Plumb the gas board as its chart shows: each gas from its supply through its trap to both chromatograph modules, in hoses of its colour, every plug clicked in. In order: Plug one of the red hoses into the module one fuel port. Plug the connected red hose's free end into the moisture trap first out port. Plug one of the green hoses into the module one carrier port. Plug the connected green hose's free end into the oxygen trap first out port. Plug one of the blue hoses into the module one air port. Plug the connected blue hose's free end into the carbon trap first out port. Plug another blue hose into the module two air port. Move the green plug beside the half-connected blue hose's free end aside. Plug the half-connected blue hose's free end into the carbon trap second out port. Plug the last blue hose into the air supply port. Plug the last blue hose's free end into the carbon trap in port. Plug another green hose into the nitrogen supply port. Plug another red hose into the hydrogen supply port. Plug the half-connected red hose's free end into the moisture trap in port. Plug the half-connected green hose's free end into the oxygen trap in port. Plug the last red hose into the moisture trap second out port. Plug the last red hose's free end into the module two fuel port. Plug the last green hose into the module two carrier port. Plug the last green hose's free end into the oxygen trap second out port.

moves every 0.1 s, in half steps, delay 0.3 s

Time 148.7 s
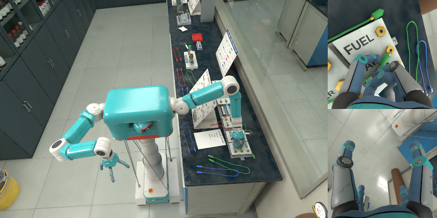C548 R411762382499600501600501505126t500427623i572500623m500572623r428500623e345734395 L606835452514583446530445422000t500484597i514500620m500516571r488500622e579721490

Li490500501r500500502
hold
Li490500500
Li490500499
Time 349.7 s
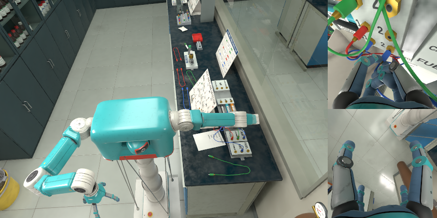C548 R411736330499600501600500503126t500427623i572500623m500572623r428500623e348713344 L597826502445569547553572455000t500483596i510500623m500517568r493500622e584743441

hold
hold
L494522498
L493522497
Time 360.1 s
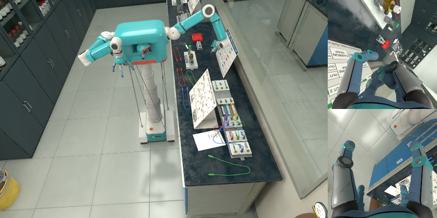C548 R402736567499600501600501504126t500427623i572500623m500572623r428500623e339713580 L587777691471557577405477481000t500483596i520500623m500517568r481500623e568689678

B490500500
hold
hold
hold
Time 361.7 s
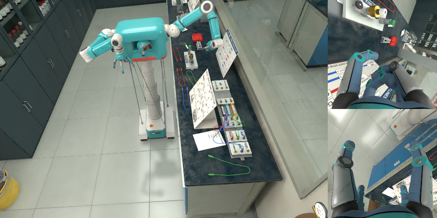C548 R402736574499600501600501504126t500427623i572500623m500572623r428500623e339713587 L573777681480561577419446522000t500483596i520500623m500517568r481500623e568690684

L432540419489530526500
L431544417491528522500
L431548417491526520500
L431550417492524518500
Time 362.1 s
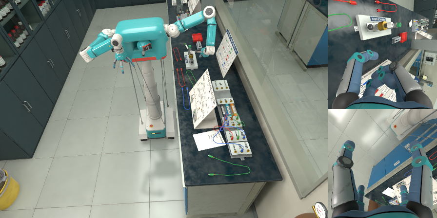C548 R402736574499600501600501504126t500427623i572500623m500572623r428500623e339713587 L557786662487564576444432548000t500483596i520500623m500517568r481500623e573701672

L432552419492522518500e493574408
L434554420493522517500
L432556419493522517500
L431560421493524517500
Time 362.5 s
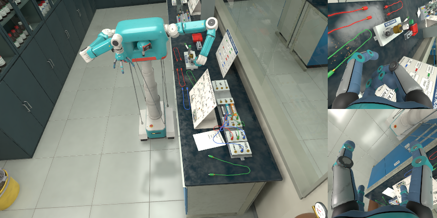C548 R402736574499600501600501504126t500427623i572500623m500572623r428500623e339714587 L543796645491566574462428559000t500483596i520500623m500517568r481500623e575718653

L434564425491524516500
L437564428493522517500
L442566437495518513500
L449568446494512508500
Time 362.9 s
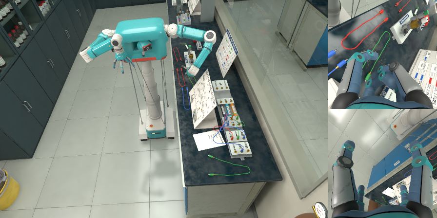C548 R402736574499600501600501504126t500427623i572500623m500572623r428500623e339714587 L528810627495568573483428567000t500483596i520500623m500517568r481500623e567735633

L460564461496506505500
L471558477
L482550490
L491540501
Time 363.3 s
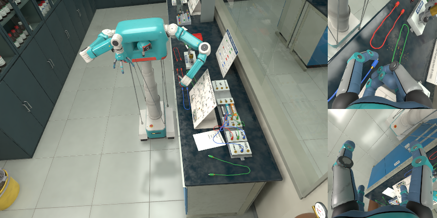C548 R402736574499600501600501504126t500427623i572500623m500572623r428500623e339714587 L516825614497570571497429570000t500483596i520500623m500517568r481500623e555749621

L497522503
hold
hold
hold
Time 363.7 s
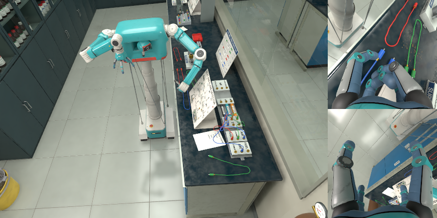C548 R402736574499600501600501504126t500427623i572500623m500572623r428500623e339714587 L513836612497571571498429570000t500483596i520500623m500517568r481500623e550755620

hold
hold
hold
hold
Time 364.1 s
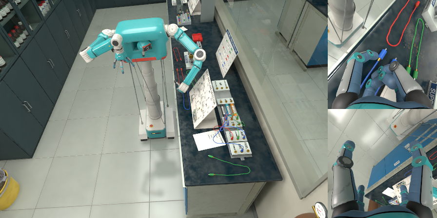C548 R402736574499600501600501504126t500427623i572500623m500572623r428500623e339714587 L513836612497571571498429571000t500483596i520500623m500517568r481500623e550755620

L503500508
L505506513
L503512512
L502516510
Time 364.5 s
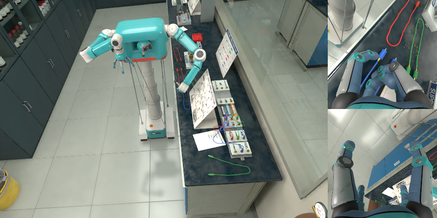C548 R402736574499600501600501504126t500427623i572500623m500572623r428500623e339714587 L513836612497571571498429571000t500483596i520500623m500517568r481500623e550755620

L502520505
L501522503
L499518502
L499514502
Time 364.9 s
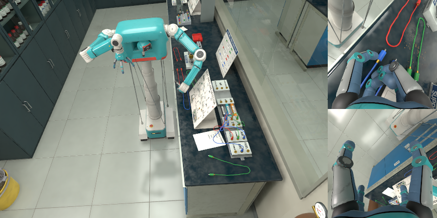C548 R402736574499600501600501504126t500427623i572500623m500572623r428500623e339714587 L514839614497571571498429571000t500483596i520500623m500517568r481500623e550757621

hold
L499500502
hold
Lr499500501
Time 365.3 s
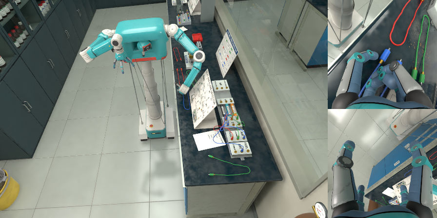C548 R402736574499600501600501504126t500427623i572500623m500572623r428500623e339714587 L514844614497571571498429571000t500483596i520500623m500517568r481500623e548759621

Lr498500501
hold
L501496503r498500501
hold
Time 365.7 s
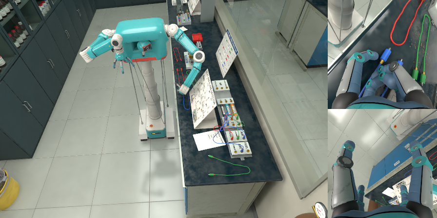C548 R402736574499600501600501504126t500427623i572500623m500572623r428500623e339714587 L514844614497571571498429571000t500483596i520500623m500517568r480500623e548759621

hold
Lr501500500
Lr501500499
L499498502
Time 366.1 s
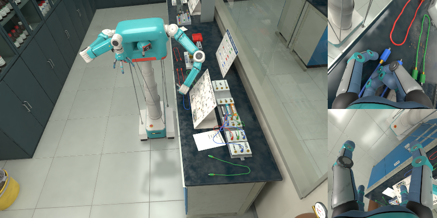C548 R402736574499600501600501504126t500427623i572500623m500572623r428500623e339714587 L514843614497571571498429571000t500483596i520500623m500517568r479500624e548759621

L497498501501500498500
hold
hold
hold
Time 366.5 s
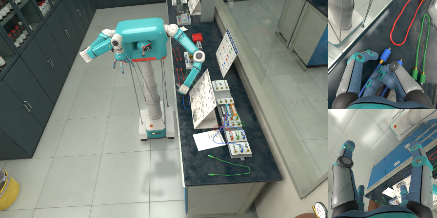C548 R402736574499600501600501504126t500427623i572500623m500572623r428500623e339714587 L514843614497571571498429571000t500483596i520500623m500517568r480500623e548759621

Li491500500r509500500
Li490500501r510500501
Li490500500r510500500
Li492500500r508500500
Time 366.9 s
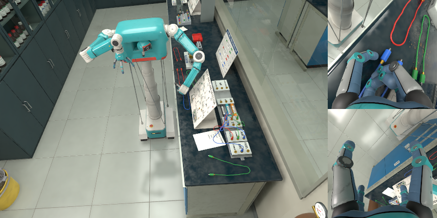C548 R402736574499600501600501504126t500427623i572500623m500572623r428500623e339714587 L514843614498571571497429570000t500483596i520500623m500517568r480500623e548759621

Li490500498r506500499
Li495500499
Li494500498r505500498
Li494500497r507500497
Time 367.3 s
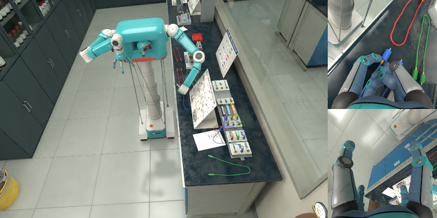C548 R402736574499600501600501504126t500427623i572500623m500572623r428500623e339714587 L514843614498571571497429570000t500483596i509500624m500517568r491500624e548759620

Li493500496r509500496
Li492500495r511500495
Li492500494r512500494
Li491500494r513500493
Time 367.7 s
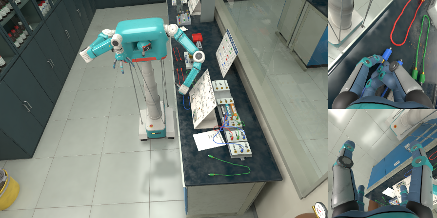C548 R402736574499600501600501504126t500427623i572500623m500572623r428500623e339714587 L513843614498571571497429570000t500483596i508500624m500517568r491500624e548759620

Li490500493r513500492
L499490502e500490496
L499480502
L500470500
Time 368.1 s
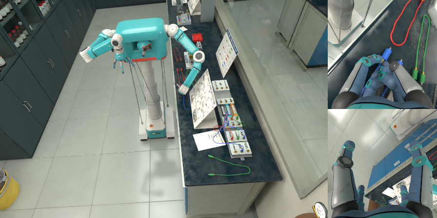C548 R402736574499600501600501504126t500427623i572500623m500572623r428500623e339714587 L514843614498571571497429570000t500483596i509500624m500517568r493500624e548759620

L502466501
L502476501
hold
L499496502
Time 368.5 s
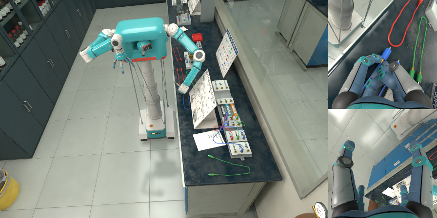C548 R402736574499600501600501504126t500427623i572500623m500572623r428500623e339714587 L513839614498571571497429571000t500483596i510500623m500516568r494500623e550755620

hold
L499494502
L501478503
L500462504503498499500
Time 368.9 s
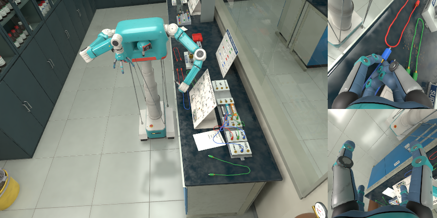C548 R402736574499600501600501504126t500427623i572500623m500572623r428500623e339714587 L514837614498571571497429571000t500483596i510500623m500517568r494500623e550754620

L502456520511494494500
L505456539518490488500
L508452564523486486500
L509450582523486486500
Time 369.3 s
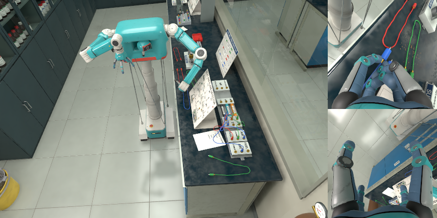C548 R402736574499600501600501504126t500427623i572500623m500572623r428500623e339713587 L514831616498568573494427568000t500483596i510500623m500516568r494500623e553751621

L510454580523488486500
L511460567521490485500
L510470550519492486500
L508478534515494491500
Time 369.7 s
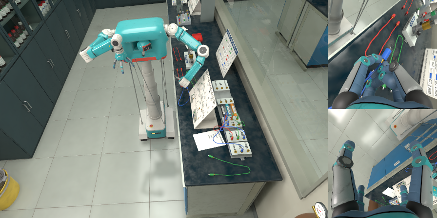C548 R402736574499600501600501504126t500427623i572500623m500572623r428500623e339714587 L516820631497555583480418554000t500483596i510500623m500516568r494500623e559747626

L504486517509496495500
L501494507
hold
hold
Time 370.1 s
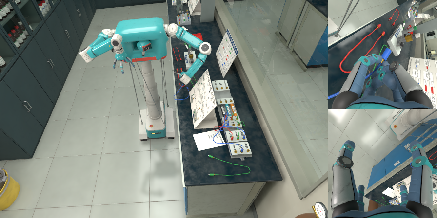C548 R402736574499600501600501504126t500427623i572500623m500572623r428500623e339714587 L517816639496547588472415544000t500483596i510500623m500517568r494500623e561746629

hold
hold
hold
hold
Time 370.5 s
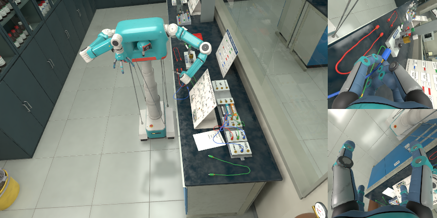C548 R402736574499600501600501504126t500427623i572500623m500572623r428500623e339714587 L517816639496546589471415543000t500483596i510500623m500516568r494500623e561746629

hold
B495500500
B485500500
B473500500
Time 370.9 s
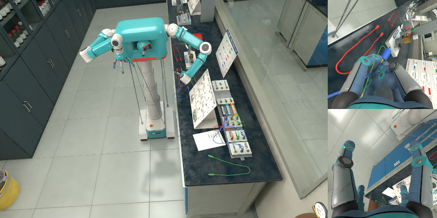C548 R402736574499600501600501504126t500427623i572500623m500572623r428500623e339714587 L517816639496546589471415543000t500483596i510500623m500517568r494500623e561746629

B461500500
B451500500
B444500500
B440500500
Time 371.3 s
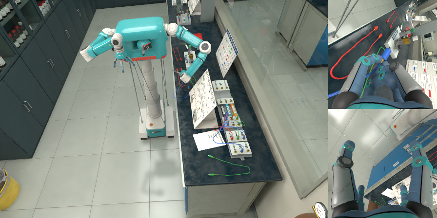C548 R401736585499600501600501504126t500427623i572500623m500572623r428500623e338713598 L517816650497546589471414543000t500483596i510500623m500517568r494500623e561746641

B439500499
B442500499
B447500499
B457500499
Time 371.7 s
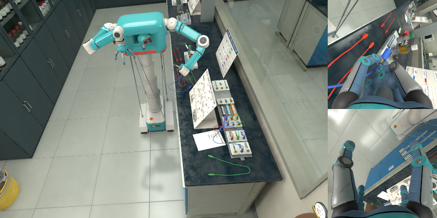C548 R400736608499600501600501504126t500427623i572500623m500572623r428500623e337713624 L516816673497546589471415543000t500483596i510500623m500516568r494500623e560746666

B468500499
B481500499
hold
hold
